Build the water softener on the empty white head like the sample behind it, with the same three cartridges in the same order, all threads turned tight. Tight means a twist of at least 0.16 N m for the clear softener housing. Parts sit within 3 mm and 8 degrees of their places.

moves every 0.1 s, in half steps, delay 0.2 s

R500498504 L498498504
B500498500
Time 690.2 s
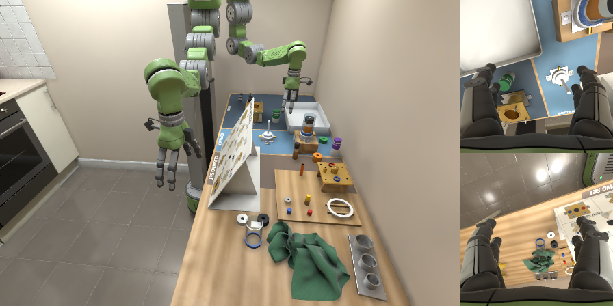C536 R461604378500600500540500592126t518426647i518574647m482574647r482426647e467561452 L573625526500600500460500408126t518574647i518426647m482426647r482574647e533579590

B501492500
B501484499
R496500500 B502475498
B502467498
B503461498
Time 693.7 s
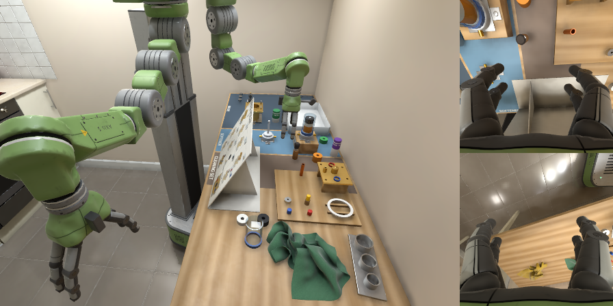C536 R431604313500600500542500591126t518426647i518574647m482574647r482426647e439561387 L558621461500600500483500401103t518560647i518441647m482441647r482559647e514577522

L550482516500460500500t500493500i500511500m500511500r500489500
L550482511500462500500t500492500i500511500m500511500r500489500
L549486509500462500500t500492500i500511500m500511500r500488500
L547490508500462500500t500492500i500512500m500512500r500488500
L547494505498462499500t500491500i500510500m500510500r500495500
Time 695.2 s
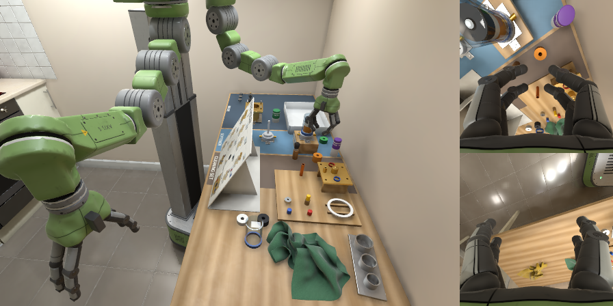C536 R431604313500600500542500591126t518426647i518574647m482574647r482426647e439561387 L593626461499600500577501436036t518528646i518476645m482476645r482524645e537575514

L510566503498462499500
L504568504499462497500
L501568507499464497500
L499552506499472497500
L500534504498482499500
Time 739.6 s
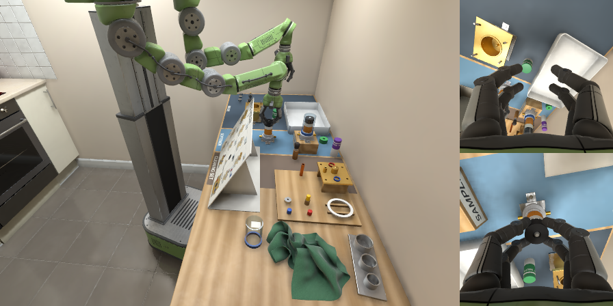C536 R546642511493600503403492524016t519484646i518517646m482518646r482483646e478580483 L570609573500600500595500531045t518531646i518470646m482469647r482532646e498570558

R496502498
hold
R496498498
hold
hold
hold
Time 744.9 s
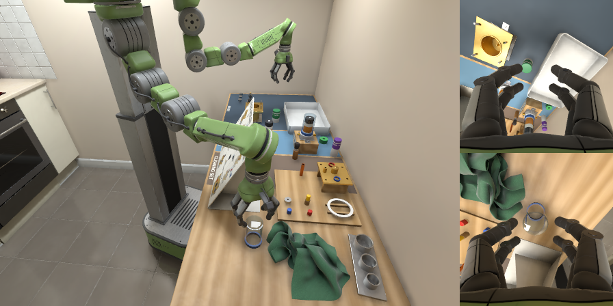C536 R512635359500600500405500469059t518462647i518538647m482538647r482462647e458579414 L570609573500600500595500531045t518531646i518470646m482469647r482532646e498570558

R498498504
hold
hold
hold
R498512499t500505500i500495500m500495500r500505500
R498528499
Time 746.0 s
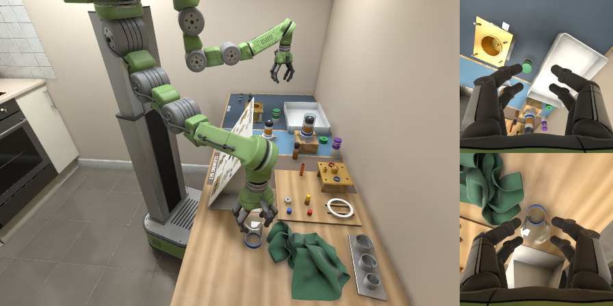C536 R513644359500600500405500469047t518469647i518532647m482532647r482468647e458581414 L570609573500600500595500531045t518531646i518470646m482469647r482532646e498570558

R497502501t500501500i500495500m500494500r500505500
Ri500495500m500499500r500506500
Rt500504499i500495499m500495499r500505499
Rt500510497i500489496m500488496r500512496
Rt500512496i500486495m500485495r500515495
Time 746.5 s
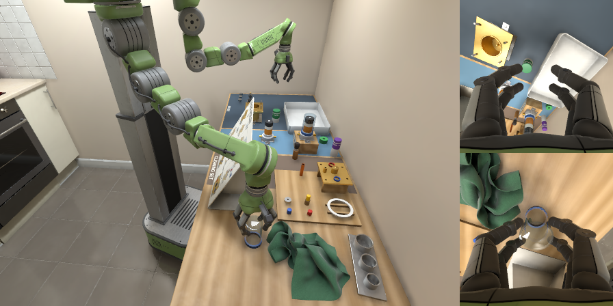C536 R513647360500600500405500469040t518472647i518527647m482528647r482473647e458582414 L570609573500600500595500531045t518531646i518470646m482469647r482532646e498570558

Rt500511497i500486496
hold
hold
R498480508500492500500
R503460517500486500500
R515434528502476501500i500485496m500485496r500514496
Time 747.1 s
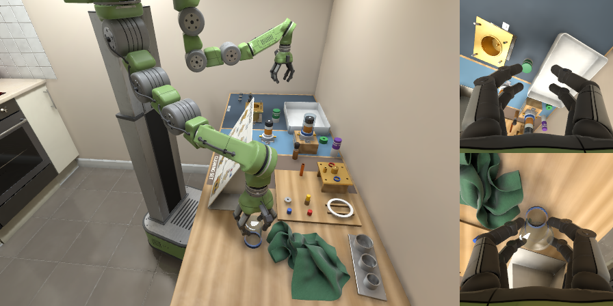C536 R513647360500600500405500469036t519474646i518527646m482526646r482474646e458582414 L570609573500600500595500531045t518531646i518470646m482469647r482532646e498570558

R528418538501468503500
R540414549501464503500t500512497i500483495m500483495r500516495
R550422561502464501500t500513496i500481494m500481494r500518494
R553434573503464499500t500514496i500480494m500480494r500519494
R552446584501464498500
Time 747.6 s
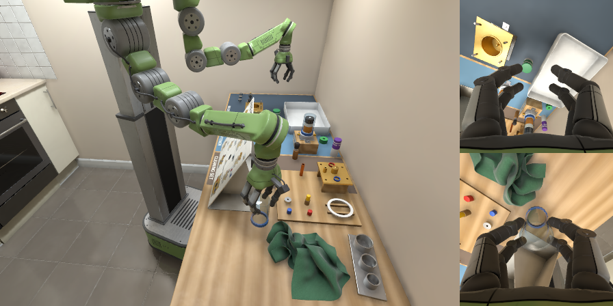C536 R520629369499600500416499446036t519475646i518526646m482526646r482474646e461577418 L570609573500600500595500531045t518531646i518470646m482469647r482532646e498570558

R545460594500464500500r500519494
R540468600500466500500
R531476604500468500500
R527480607501470498500
R521486611501470498500
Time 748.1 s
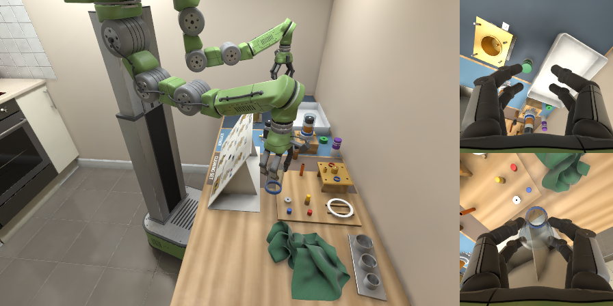C536 R533618392499600500437500422035t519475646i518526646m482526646r482474646e467572428 L570609573500600500595500531045t518531646i518470646m482469647r482532646e498570558

R518488609500472500500
R515492610500472500500
R512492611502472501500
R510494610502472501500e499490547 Le503502499
R510494610503474499500
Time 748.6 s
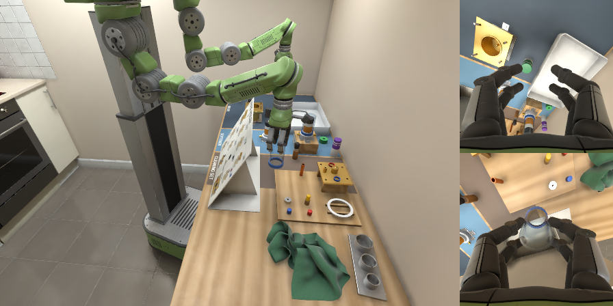C536 R538615421500600499460499408035t519475646i518526646m482526646r482474646e467572442 L570609573500600500595500531045t518531646i518470646m482469647r482532646e498570558

R509494612503474499500
R508496611500474500500
R506496610500474500500
R506498610502474501500
R506496610503472499500
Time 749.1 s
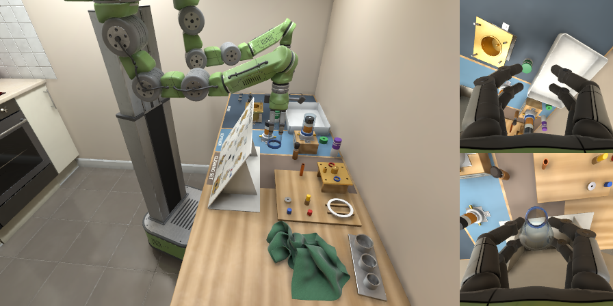C536 R542614450500600499483499401035t519475646i518526646m482526646r482474646e467571455 L570609573500600500595500531045t518531646i518470646m482469647r482532646e498570558

R506498610501472498500
R505500612501474498500
R505498612502474501500
R505500612502474501500
R506502610501474498500
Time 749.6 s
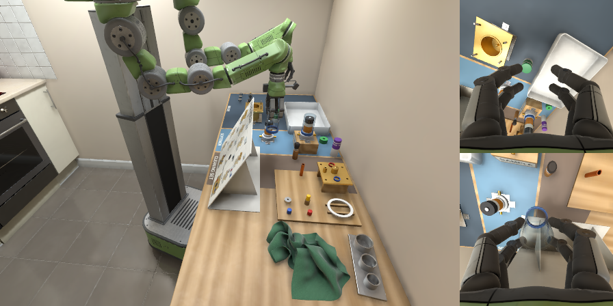C536 R544614480500600499507499400035t519475646i518526646m482526646r482474646e469570467 L570609573500600500595500531045t518531646i518470646m482469647r482532646e498570558

R504504605501476498500
R504502596503478499500
R501502574503482499500
R500500549501488498500t499514496i501480494m501481494r501519494
R497500523501494498500i501480494m501481494r501519494
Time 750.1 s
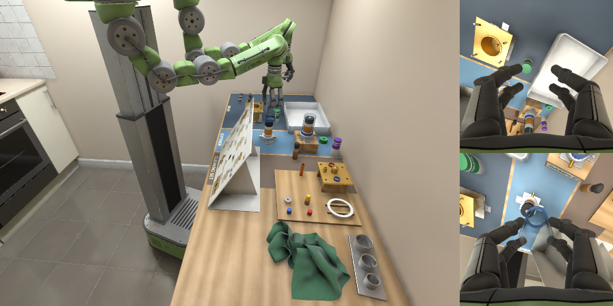C536 R546615507499600500529500404035t519475646i518526646m482526646r482474646e474566480 L570609573500600500595500531045t518531646i518470646m482469647r482532646e498570558

R497498505i501480494m501481494r501519494
Ri501480494m501481494r501519494
Ri501480494m501481494r501519494
Ri501480494m501481494r501519494
Ri501480494m501481494r501519494
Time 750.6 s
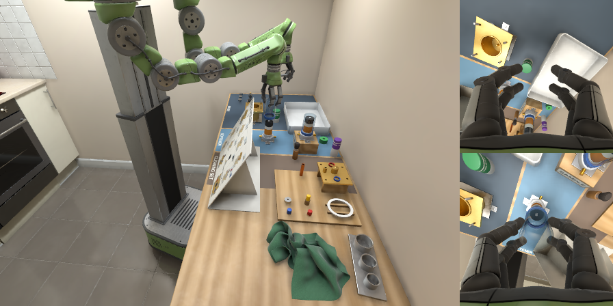C536 R546615512500600500533500405035t519475646i518526646m482526646r482474646e475565484 L570609573500600500595500531045t518531646i518470646m482469647r482532646e498570558

Ri501480494m501481494r501519494
R497498496i501480494m501481494r501519494
Ri501480494m502481494r501519494
Ri502480494m502481494r502519494
Ri502480494m502481494r502519494
Ri502480494m502481494r502519494
R496502500i502480494m502481494r502519494
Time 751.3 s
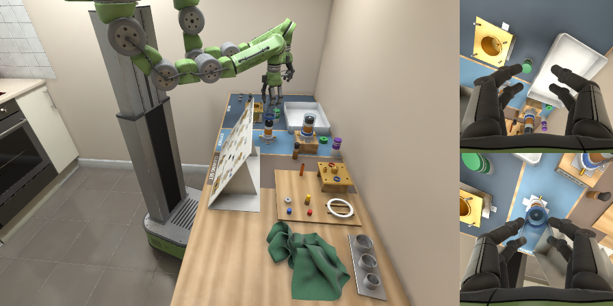C536 R546615511500600500533500405035t519475646i518526646m482526646r482474646e475565484 L570609573500600500595500531045t518531646i518470646m482469647r482532646e498570558

R496510500i502480494m502481494r502519494
R496518500i502480494m502481495r502519494
R496522500i502480494m502481495r502519494
R496524498i502480494m502481494r502519494
R496522498i502480494m502481494r502519494
R496526498i502480494m502481494r502519494
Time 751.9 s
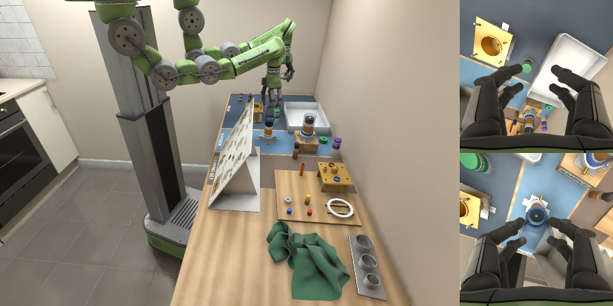C536 R546619512500600500533500405035t519475646i518526646m482526646r482474646e475567484 L570609573500600500595500531045t518531646i518470646m482469647r482532646e498570558

R496538498i502480494m502481494r502519494
R496550498i502480494m502481494r502519494
R496556498i502480494m502481494r502519494
R496552498i502480494m502481494r502519494
R498542499i502480494m502481494r502519494
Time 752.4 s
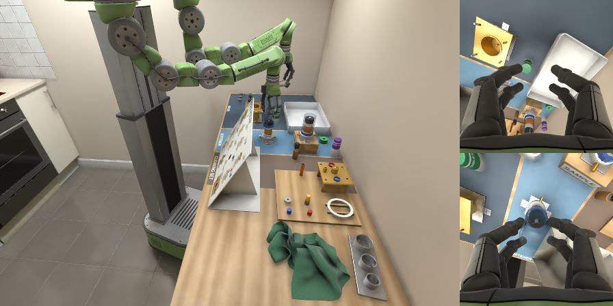C536 R546627512500600500533500405035t519475646i518526646m482526646r482474646e474572483 L570609573500600500595500531045t518531646i518470646m482469647r482532646e498570558

R498532499i502480494m502481494r502519494
R496524498i502480494m502481494r502519494
R496516498i502480494m502481494r502519494
Ri502480494m502481494r502519494
Ri502480494m502480494r502519494
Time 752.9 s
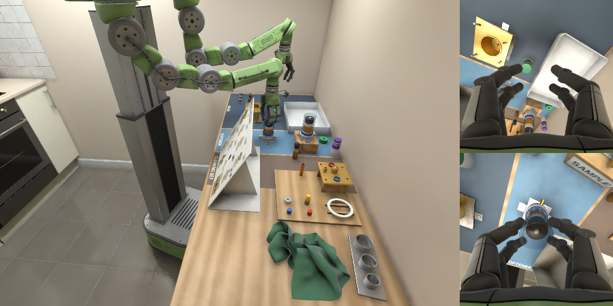C536 R546639512500600500533500405035t519475646i518526646m482526646r482474646e474576483 L570609573500600500595500531045t518531646i518470646m482469647r482532646e498570558

Ri502480494m502481494r502519494
Ri502480494m502481494r502519494
R496500498500514500500i502480494m502480494r502519494
R496502498500538500500i502480494m502480494r502519494
R498502499500566500500i502480494m502481494r502519494
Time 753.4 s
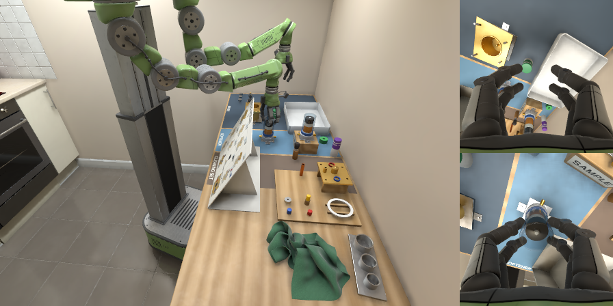C536 R546640512500600500532500405035t519475646i518526646m482526646r482474646e474576483 L570609573500600500595500531045t518531646i518470646m482469647r482532646e498570558

R498502499500594500500i502480494m502480494r502519494
R498502499500610500500i502480494m502480494r502519494
R498502499500616500500i502480494m502480494r502519494
R496502498500616500500i502480494m502480494r502519494
R496502498500616500500i502480494m502480494r502519494
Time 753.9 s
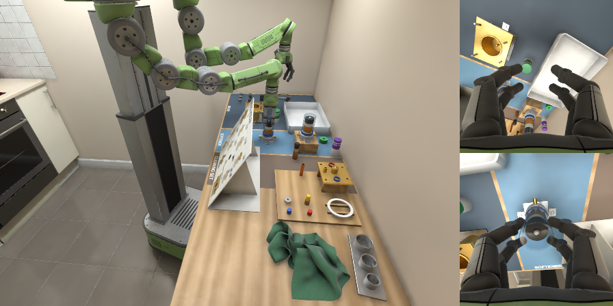C536 R546640512500600500470500405035t519475646i518526646m482526646r482475646e474578483 L570609573500600500595500531045t518531646i518470646m482469647r482532646e498570558

R496502498500616500500i502480494m502480494r502519494
R497502496500618500500i502480494m502480494r502519494
R496502498500616500500i502480494m502480494r502519494
R496502498500616500500i502480494m502480494r502519494
R496502498500616500500i502480494m502480494r502519494
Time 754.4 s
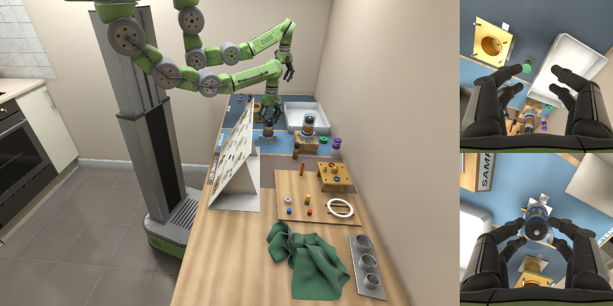C536 R546640512500600500403500478035t519475646i518526646m482526646r482475646e474580483 L570609573500600500595500531045t518531646i518470646m482469647r482532646e498570558

R496502498502616501500i502480494m502480494r502519494
R496502498502618501500i502480494m502480494r502519494
R496502498500618500500i502480494m502480494r502519494
R496502498500618500500i502480494m502480494r502519494
R496502498500616500500i502480494m502480494r502519494
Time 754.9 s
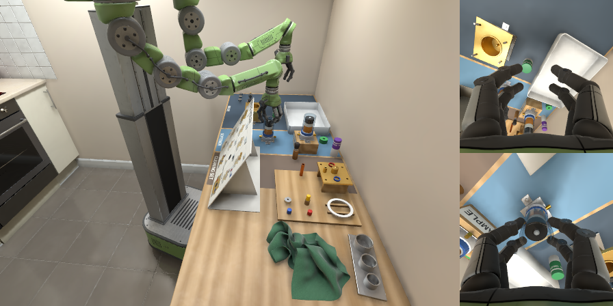C536 R546640511500600500431500572035t519475646i518526646m482526646r482475646e474582483 L570609573500600500595500531045t518531646i518470646m482469647r482532646e498570558

R496502498500616500500i502480494m502480494r502519494
R496502498500616500500i502480494m502480494r502519494
R496502498500616500500i502480494m502480494r502519494
R496502498502618501500i502480494m502481494r502519494
R496502498500606500500i502480494m502480494r502519494
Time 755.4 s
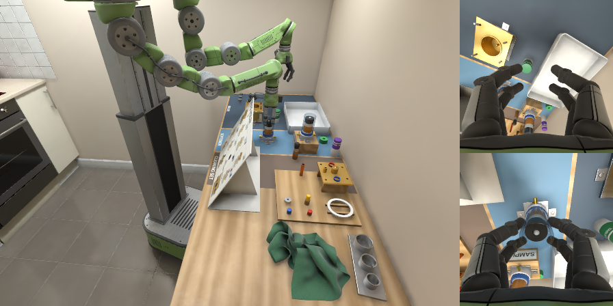C536 R546640511500600500527500596035t519475646i518526646m482526646r482475646e474583483 L570609573500600500595500531045t518531646i518470646m482469647r482532646e498570558

R496502498500586500500i502480494m502480494r502519494
R496502498500558500500i502480494m502480494r502519494
R496500498501528498500i502480494m503481494r503519494
Ri503480494m503481494r503519494
Ri503480494m503480494r503519494
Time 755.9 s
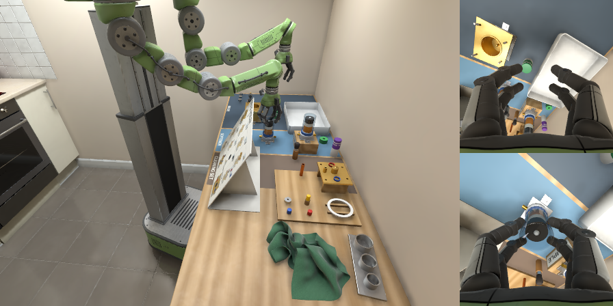C536 R546640511500600500589500546035t519475646i518526646m482526646r482475646e474583483 L570609573500600500595500531045t518531646i518470646m482469647r482532646e498570558

Ri503480494m503480494r503519494
R496502498t499507498i501490497m501490497r501510497
Rt500499500i500499500m500499500r500501500
Ri500501500m500501500r500499500
Rt500499500i500501500m500501500r500499500
R496502498499498502500t500498500i500502500m500502500r500498500
R496500498499494502500t500498500i500502500m500503500r500498500
R498498499500480500500t500493500i500506500m500506500r500493500
R496498500501460498500i500506500r500494500
